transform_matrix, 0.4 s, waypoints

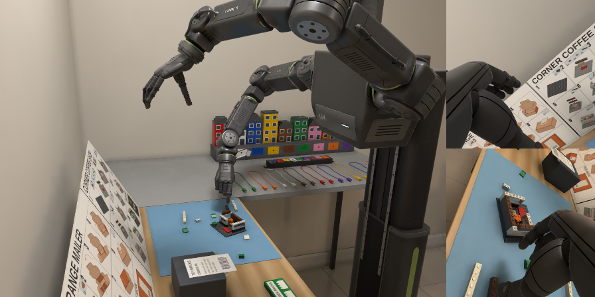R 326 -298 861, -3 1 -100, 38 92 0, 31, tips 12 10 105, 12 69 105, 6 37 62, -8 33 55, -18 33 50. L 568 -22 1250, 0 0 -100, -100 0 0, 81, tips 13 10 103, 18 -89 104, 3 -90 105, -11 -90 102, -24 -88 86. Base. Camera 697 898 1412, -27 -92 -29, -96 27 1
right matrix: -0.923 0.385 -0.026 0.326 0.385 0.923 0.013 -0.298 0.029 0.002 -1.000 0.861; gripper: 0.031; thumb: 0.012 0.010 0.105; index: 0.012 0.069 0.105; middle: 0.006 0.037 0.062; ring: -0.008 0.033 0.055; little: -0.018 0.033 0.050
left matrix: 0.000 -1.000 -0.002 0.568 -1.000 0.000 0.002 -0.022 -0.002 0.002 -1.000 1.250; gripper: 0.081; thumb: 0.013 0.010 0.103; index: 0.018 -0.089 0.104; middle: 0.003 -0.090 0.105; ring: -0.011 -0.090 0.102; little: -0.024 -0.088 0.086
base: 0.000 0.000 0.000

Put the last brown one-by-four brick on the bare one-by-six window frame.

right matrix: -0.998 0.058 0.003 0.325 0.058 0.998 -0.002 -0.318 -0.003 -0.002 -1.000 0.831; thumb: 0.012 0.009 0.105; index: 0.012 0.070 0.105; ring: -0.008 0.034 0.055
left matrix: 0.000 -1.000 -0.003 0.568 -1.000 0.000 0.002 -0.022 -0.002 0.003 -1.000 1.250
